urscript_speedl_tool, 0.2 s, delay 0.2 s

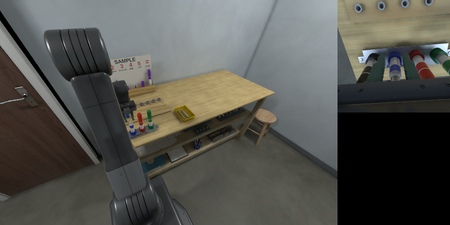R -252 542 567, 0 100 1, 90 0 44, 33. Base. Camera 1471, 0 65 76, 100 0 0

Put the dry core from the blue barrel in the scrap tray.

speedl(in_tool([-0.038, 0.001, 0.016, 0.00, 0.00, 0.00]), a=5)
rq_move(179)
set_base([0.000, 0.000, 0.00])
